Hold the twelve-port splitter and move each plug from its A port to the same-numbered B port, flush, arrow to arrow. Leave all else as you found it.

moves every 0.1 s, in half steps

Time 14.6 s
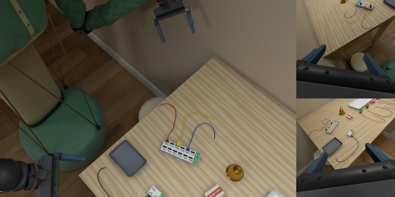C561 R449716300581558507512496401110e295743311 L527720436532568434407536492110e417764500

R498498502 L498498502500500500496
R505500505500498500500 L499500492498502500500
R514502510500494500495 L500502476496504503484
R531508519500486502500 L500506447495510505500
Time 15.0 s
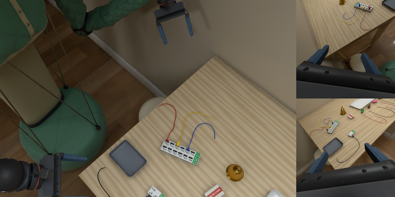C561 R451717302581558510515496401105e296743311 L527721432529567432406534494094e418764499

R549516529500478502493 L502510421491514507487
R562520537500472502500 L503516402489518510500
R567522542502470502496 L502516394489518510487
R570522544502468502500 L499514393491518509500
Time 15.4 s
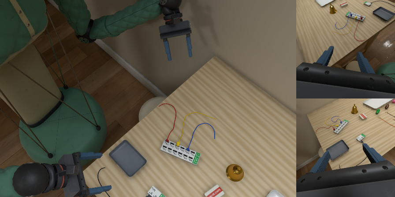C561 R465722309576559526535497406095e308743305 L527725411516564425404527503068e423765488

R570522544502466502495e586502483 L499514393491518509487
R568522544502466502500e589502486 L500516395492518511500
R568522544502468502495e589502488 L500516397494516511487
R567522542502468502500e592500490 L500516397496516511500
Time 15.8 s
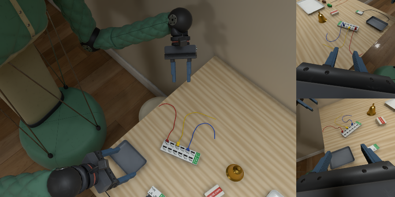C561 R480728318566560545557499418085e326743301 L527729388501561421403520515042e430765476

R565520540502468502495e592496494 L500516397496516513487
R565522540502468500500e591494498 L502518396496514513500
R565522540502468500495e593494502 L502518396498514512487
R563522539502468500500 L500518397498514512500
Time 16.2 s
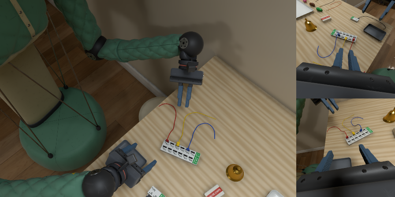C561 R495733326553559561575501434075e344742300 L527733365486559421404511525016e437763462

R562520537502470500496 L502516398500514512491
R558518535502470498500 L501516401500512510500
R554518534502470498500 L501516401500512510495
R540514526502478498500 L500514421502510510500
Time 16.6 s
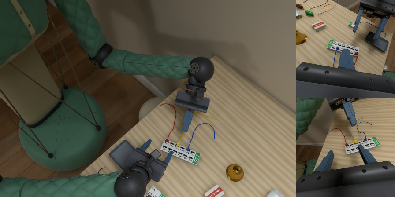C561 R507738332539557572587501451071e362739301 L528738343473558423406503534000e444759448

R527506518500486498500 L500508445501506506500
R514502512500492498500 L497502470501502504500
L498498490
hold
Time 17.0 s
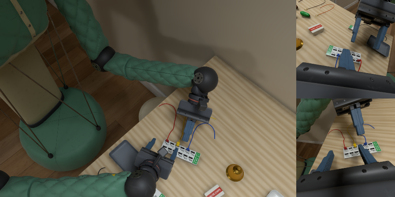C561 R510739334536557574590500456071e368738302 L527739337470558424407500536000e447757442

hold
hold
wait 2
R498496502 L499496504
hold
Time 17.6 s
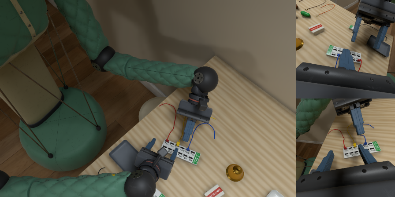C561 R510739334536557574590500456071e368738301 L528739338470558424407500536000e447758443

L498496502
R498496500
hold
R500498502500500500490 L498498500
R501504506e512504510 L495502497
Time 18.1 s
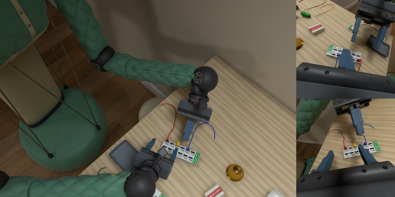C561 R510739334536557574590500456070e368738301 L527739338470558424407500536000e447758443

R500510510500500500471 L492510489
R500518516500498500500 L489520479
R503524520500498500482 L486528476500498498500
R503528522 L486534478
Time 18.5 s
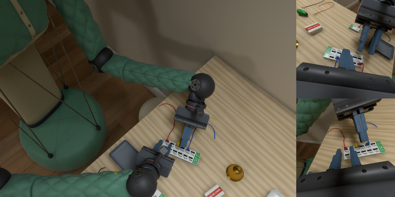C561 R511744337536557574590500457024e368740304 L525744333471558424406500535000e444758441

R503528522498498500494 L489534483500498500500
R503524522 L493530491
R505518521 L495528497
R507514521 L498522498
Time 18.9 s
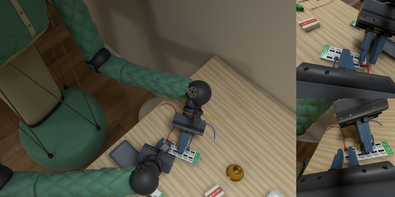C561 R512749341535557574590500457018e369741306 L524751331472558424406500535000e441759442

R507512521 L498516498
R504508516 L500508500
R504504510
R503502506
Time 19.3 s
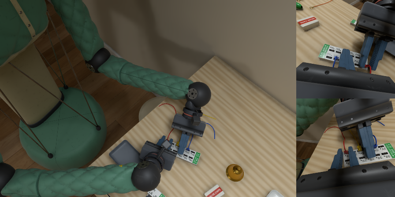C561 R513751344535557574590500457018e370742308 L524752331472557423406500535000e441759442

L498504500
hold
hold
R498496500500500500482
hold
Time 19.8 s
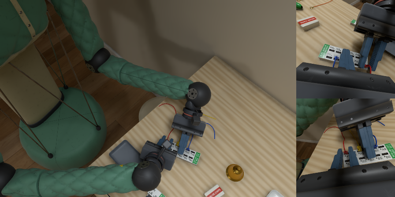C561 R513751344535557574590500457011e370742308 L524752331472557423406500535000e441759442

L498504502
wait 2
R498492502
R498488502e509500507
R498482502
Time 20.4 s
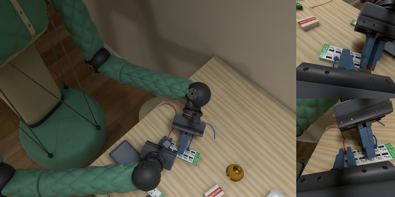C561 R513751344535558574590500457010e370742308 L524752331471557423406500535000e441759442

R498482502
hold
R500496500
hold
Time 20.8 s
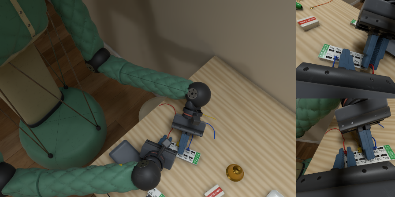C561 R513749344535557574590500457010e371742308 L524752331472557423406500535000e441759442

hold
R495496493
R489496483
R488498478
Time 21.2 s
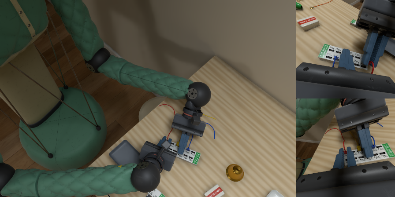C561 R513748342535557574590500457010e370742307 L524752331471557423406500535000e441759442

R488500478
hold
R497498496
hold
hold
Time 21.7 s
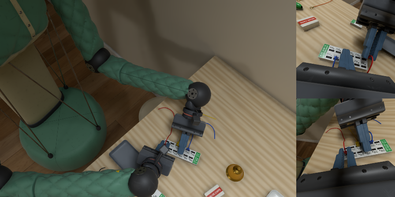C561 R511749339535557574590500457010e368741306 L524752331472557423406500535000e441759442

R498500502
R498502502
R498506502
R500508502
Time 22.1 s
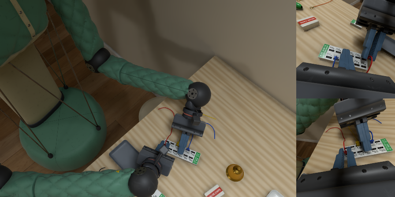C561 R511750339535557574590500457010e368741306 L524752331472557423406500535000e441759442

R500508502
R500510502
R501512504
R501512504 L500504500
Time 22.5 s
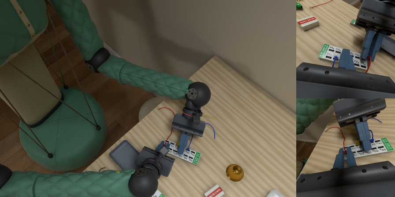C561 R511751339535557575591500458010e368741306 L524752331472557423406500535000e441759442

hold
hold
hold
R498500502500500500510
R498498502500500500508
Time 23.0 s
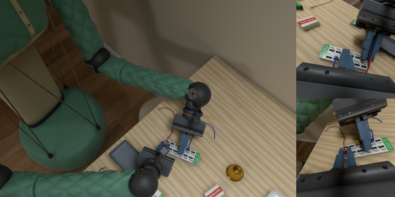C561 R511751339535557575591500457018e368741306 L524752331472557423406500535000e441759442

hold
R498494498 L498502502
R492492487 L499486504
R490490477 L501470504
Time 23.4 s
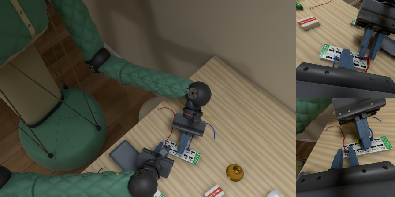C561 R510751337535557575590500457018e367741306 L524751331472558423406500535000e441759442

R496490474 L512458500
R508490476e520492499 L522464497
R525494480 L537478490
R541496490 L545498487
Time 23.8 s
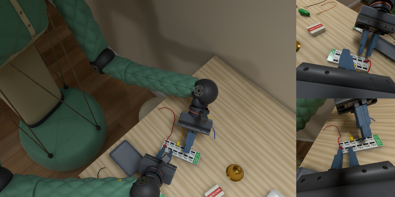C561 R512750332535557575591500458018e369740304 L529746330472558424406500535000e446757439

R543498503 L539512488
R536500521 L521524495
R526500534 L506524499
R518502540 L500522502
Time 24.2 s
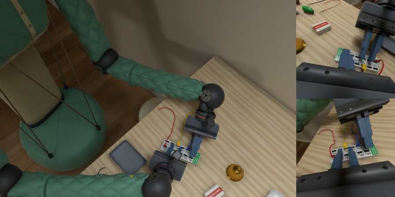C561 R521750336535557575591500458018e377738306 L534751328471558424406500535000e450755438

R511504531 L498518500
R507504521 L498514498
R504504512 L497508496
hold
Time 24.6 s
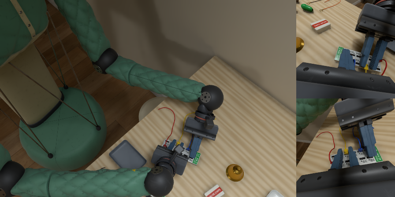C561 R523751340535557575591500458018e379739308 L534752327472557423406500535000e449755438

hold
hold
R498498500500500500482
hold
hold
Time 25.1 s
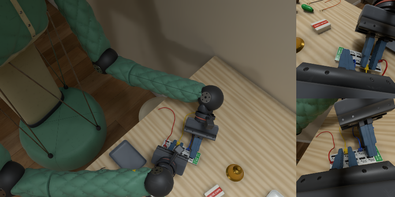C561 R523751340535557575591500458010e379739308 L534752327472557423406500535000e449755438

R498496502
hold
R498492502
R498488502
R500482502
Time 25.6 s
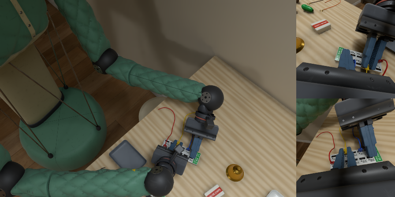C561 R523751340535557574590500457010e379739308 L535752327472557423406500535000e449755438

R498482502 L496508503
R498486500
hold
hold
L498508500
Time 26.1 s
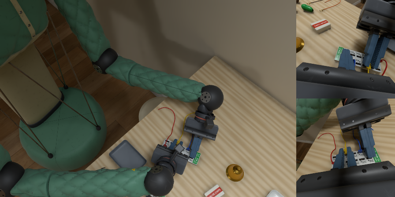C561 R523749340535557575591500458010e379738308 L534752327472557423406500535000e449755438

hold
R495498493e505502505
R491498483
R488500478
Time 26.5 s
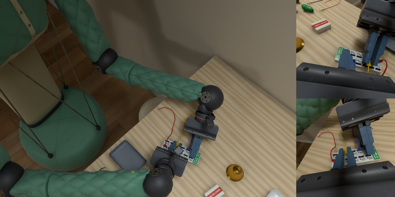C561 R522749338535557575591500458010e379739308 L534752327472557423406500535000e449755438

R488500478
R492500487
hold
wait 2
R500498502
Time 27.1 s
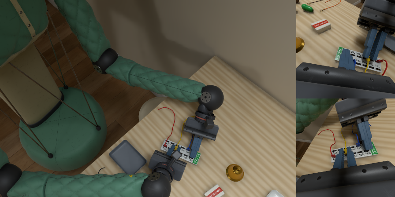C561 R520749335535557575591500458010e377738306 L534752327472557423406500535000e449755438

R498502502
R498504502
R498508502
R500510502
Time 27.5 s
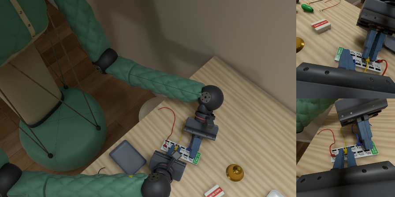C561 R520750335535556575591500458010e377738306 L534752327472557423406501535000e449755438

R500510502
R500512502
R501512504
hold
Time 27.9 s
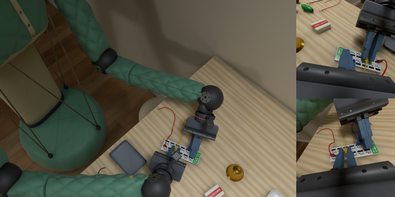C561 R520752335535556575591500458010e377739307 L534752327472557423406501535000e449755438

hold
R498502502498500500510
R498498500498500500508
hold
R498492500 L496506501502500500500
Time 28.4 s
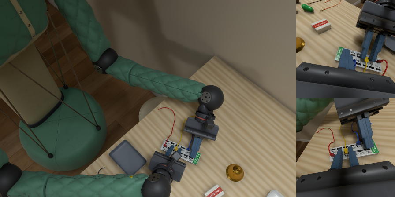C561 R520752335535557575591500458018e377739307 L535752327472557423406500535000e449755438

R498484498500502500500 L496498503
R499476494 L499488504
R516478487 L510484502
R534486483 L520486499
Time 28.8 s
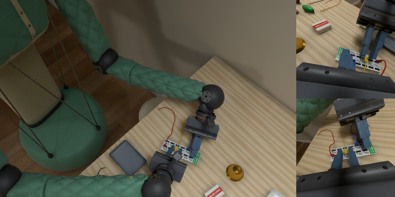C561 R521749334535557574590500457018e378737305 L535751327472558423406500535000e450755437

R540496484 L518496497
R537504490e547486513 L512504498
R530510510 L504506501
R520512525 L500504502
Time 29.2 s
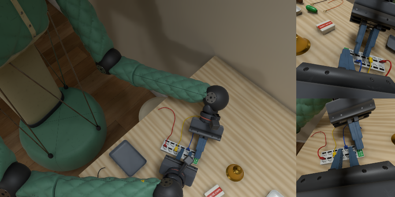C561 R530750331535557575590501457018e386735307 L539752327472558423406500535000e453754437

R513508528 L496506501
R507504521 L495510497
hold
hold
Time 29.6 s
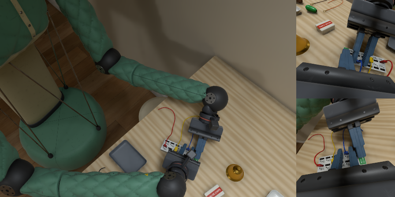C561 R532751336535557574590500457018e388735309 L538752326472557423406501535000e452754437

hold
hold
R498498502500500500482
hold
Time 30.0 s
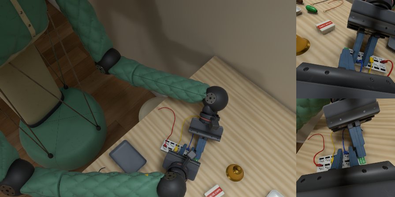C561 R532751336535557574590500457018e388735309 L538752326472557423406501535000e452754437

hold
hold
R498496500
R498492500
R498488500
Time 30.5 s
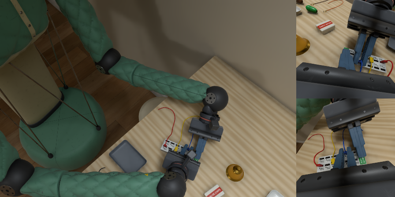C561 R532751336535557574590500457010e388735309 L538752326472557423406501535000e452754437

R498482500
R498482500
hold
R498494500
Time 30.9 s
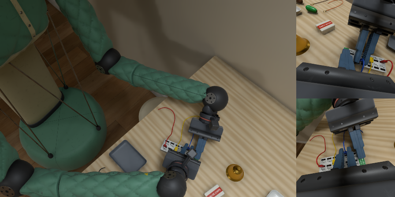C561 R532749336535557574590500457010e388735308 L538752326472557423406501535000e452754437

hold
hold
R495498493
R489498483
R486498476
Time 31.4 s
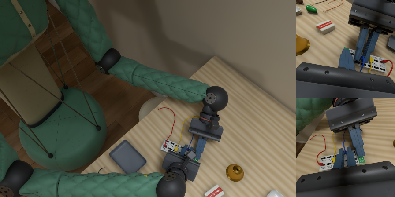C561 R531749334535557574590500457010e387734307 L538752326472557423406501535000e452754437

R488500478
R492500487
hold
hold
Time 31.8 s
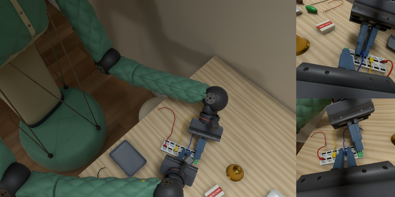C561 R529749331535557574590500457010e386734306 L538752326472557423406501535000e452754437

hold
R500498502
R500502500
R500506500
R498508502
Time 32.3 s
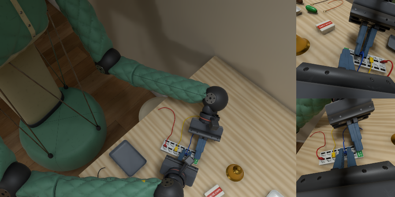C561 R530750331535556575590500457010e386734306 L538752326472557423406501535000e452754437

R498510502
R498510502
R501512504
R501512504
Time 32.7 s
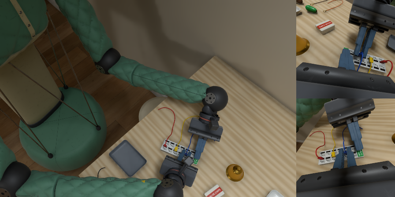C561 R530751331535556575590500457010e386734306 L538752326472557423406501535000e452754437

hold
hold
hold
R500502502498502500510
R498498502498502500508
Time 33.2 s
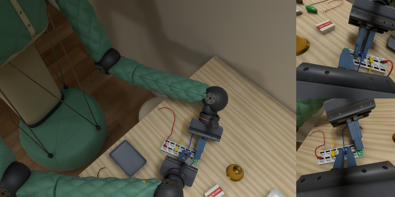C561 R530751331535557574590500457013e386735306 L538752326472557423406501535000e452754436

hold
R498492498 L498506502
R494488489e508496501 L499494504
R489482479 L499480506
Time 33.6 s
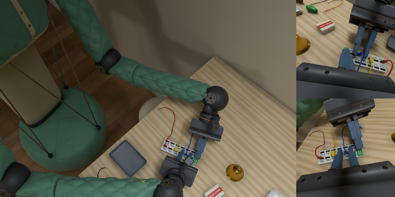C561 R529751330536557574590500456018e385735306 L539752326472557423406500535000e453754437

R486476476 L499466508
R482470476500498500515 L500458514500500500519
R473456470 L498446529
R464442461500500500540 L492434542500500500540
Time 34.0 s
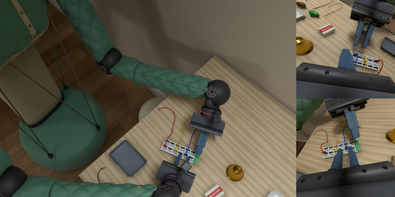C561 R526745324535557574590500457021e382733302 L539744330472557423406500535008e454754437

R457432458 L486428551500500500540
R453430461500500500527e480486473 L480428554500502500540
R461442470 L481440546
R470456478 L485456535
